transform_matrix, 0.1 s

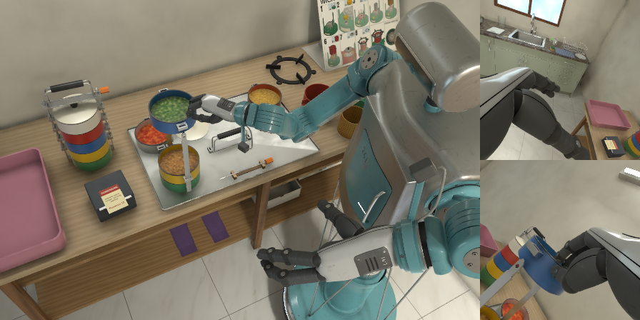R 553 -232 319, 54 -39 -75, 66 -37 66, 0, tips 19 51 117, 23 62 124, 4 60 128. L 436 317 625, 44 -72 -54, -82 -57 10, 96, tips 15 12 123, 21 -106 124, 4 -106 125. Base. Camera 573 595 1137, -11 -63 -77, -99 13 4
right matrix: 0.532 0.656 0.535 0.553 0.844 -0.366 -0.391 -0.232 -0.061 0.660 -0.749 0.319; gripper: 0.000; thumb: 0.019 0.051 0.117; index: 0.023 0.062 0.124; middle: 0.004 0.060 0.128
left matrix: 0.378 -0.817 0.435 0.436 -0.395 -0.567 -0.722 0.317 0.837 0.101 -0.537 0.625; gripper: 0.096; thumb: 0.015 0.012 0.123; index: 0.021 -0.106 0.124; middle: 0.004 -0.106 0.125
base: 0.000 0.000 0.000

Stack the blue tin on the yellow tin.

right matrix: 0.530 0.652 0.542 0.552 0.846 -0.359 -0.395 -0.231 -0.063 0.668 -0.742 0.303; thumb: 0.022 0.068 0.107; index: 0.021 0.047 0.118; middle: 0.004 0.052 0.124
left matrix: 0.378 -0.817 0.436 0.436 -0.395 -0.568 -0.722 0.317 0.837 0.101 -0.537 0.625
